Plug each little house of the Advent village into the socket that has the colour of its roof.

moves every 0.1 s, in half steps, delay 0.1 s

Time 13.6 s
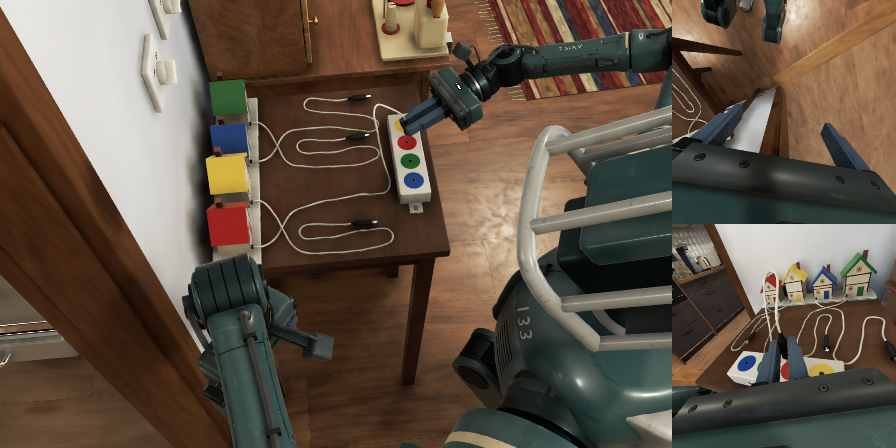C557 R520732449412521456456501590011e635692451 L467692324500600501447501415110e491638252

R500506500494498517500
R500504500498498508500
hold
R499500497499500502500
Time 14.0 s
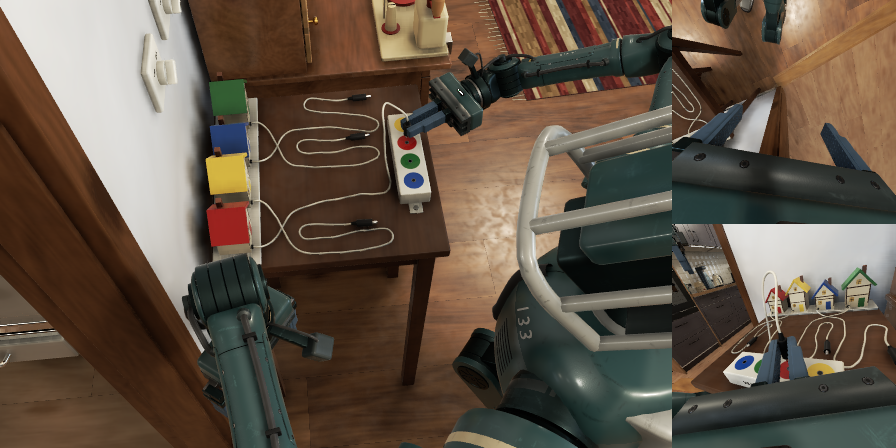C557 R520733450412510454454500589011e632694452 L467692324500600501447501415110e491638252

hold
R500500500
hold
hold
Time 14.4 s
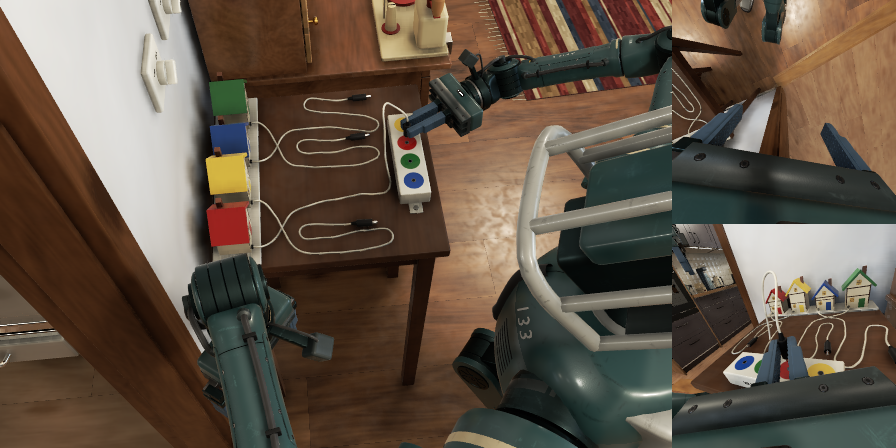C557 R520733450411509454454500589011e632694452 L467692324500600501447501415110e491638252

hold
R500502500
R500506500
R502510501
R503512499
R503512499
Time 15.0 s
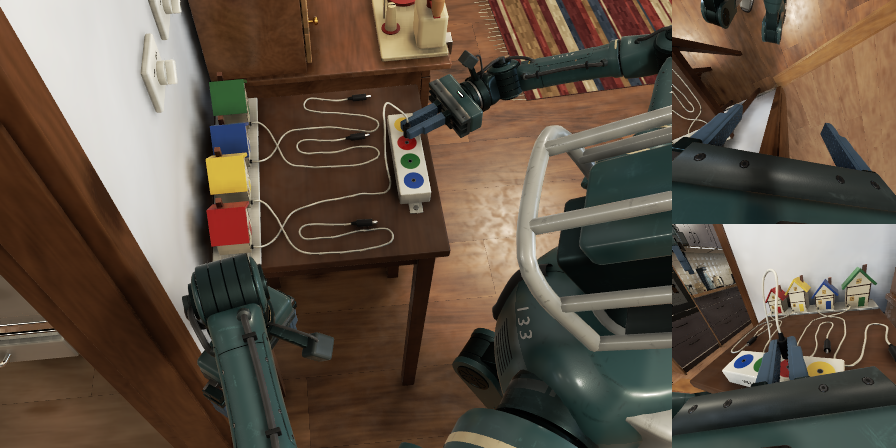C557 R520734450411509454454500589011e631694453 L467692324500600501447500415110e491638252

R502512501
R500512500
R500510500
R502512501
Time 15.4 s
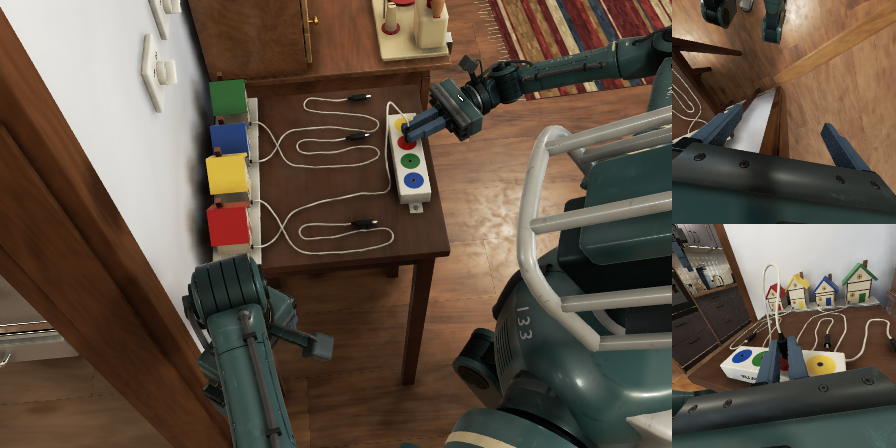C557 R520737450411509454454500589011e631695453 L467692324500600501447500415110e491638252

R502514501
R502518501
R504520502
R504524502
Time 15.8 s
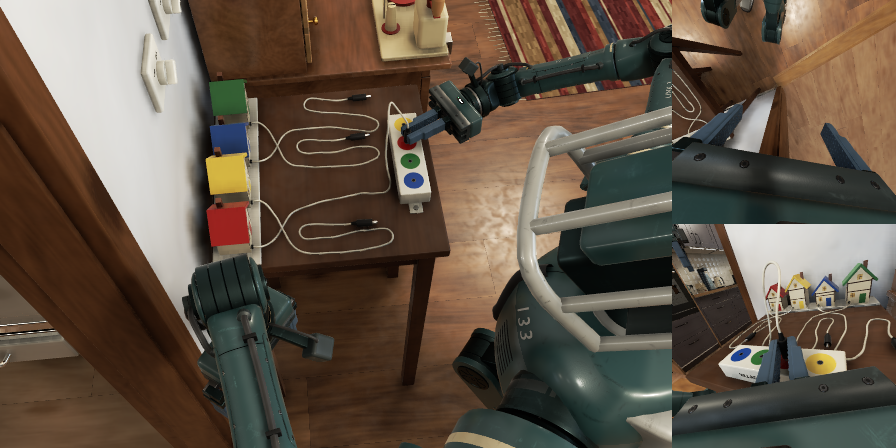C557 R520737450411507454454499589011e630695453 L467692324500600501447501415110e491638252

R504528502
R504526500
R504530500
R506534501
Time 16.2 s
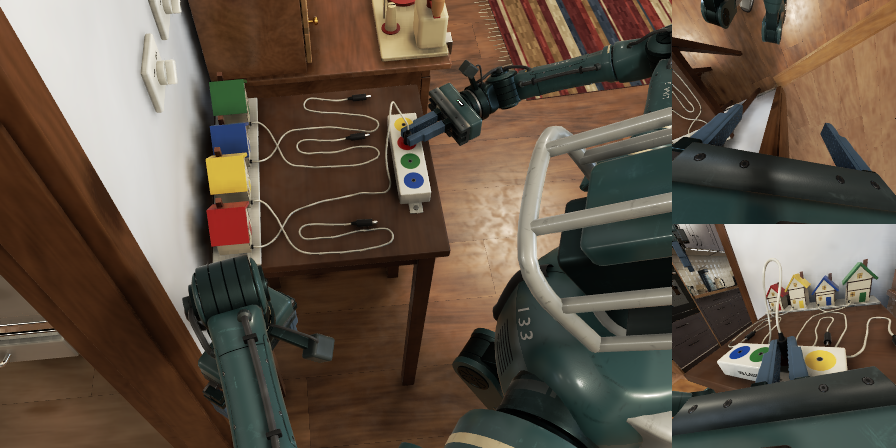C557 R520739450411506454454499589011e629696453 L467692324499600501447501415110e491638252

R499502502500500500500
hold
hold
hold
